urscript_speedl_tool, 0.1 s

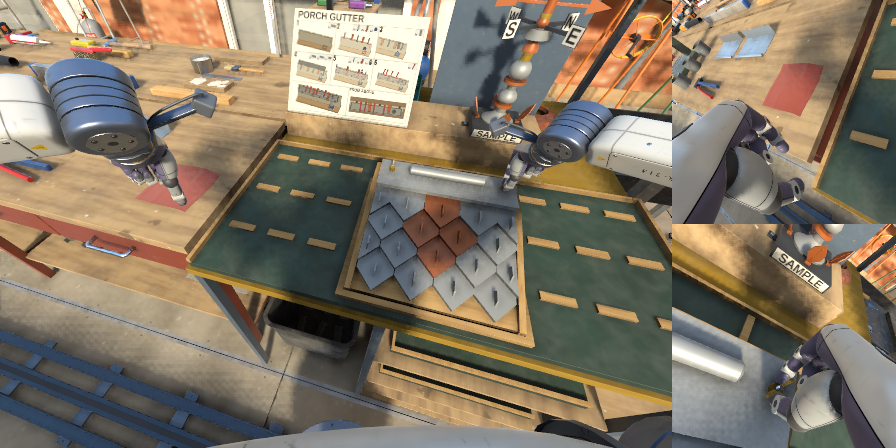R 405 426 491, -1 100 0, 43 0 90, 1, tips 14 35 123, 16 59 125, 6 44 69, -10 40 61, -21 40 55. L -285 329 362, 0 100 0, 57 0 -82, 18, tips 15 -24 124, 15 -70 125, 6 -43 74, -10 -40 66, -22 -39 60. Base. Camera 559, 0 76 65, 100 0 0

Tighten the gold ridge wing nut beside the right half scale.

speedl(in_tool([0.000, 0.000, 0.000, 0.09, 0.02, 1.23]), a=5) # right
rq_move(255) # right
set_thumb([0.000, 0.000, 0.000]) # right
set_index([0.000, 0.000, 0.000]) # right
set_middle([0.000, 0.000, 0.000]) # right
set_ring([0.000, 0.000, 0.000]) # right
set_little([0.000, 0.000, 0.000]) # right
speedl(in_tool([0.000, 0.000, 0.000, 0.00, 0.00, 0.00]), a=5) # left
rq_move(210) # left
set_thumb([0.000, 0.000, 0.000]) # left
set_index([0.000, 0.000, 0.000]) # left
set_middle([0.000, 0.000, 0.000]) # left
set_ring([0.000, 0.000, 0.000]) # left
set_little([0.000, 0.000, 0.000]) # left
set_base([0.000, 0.000, 0.00])
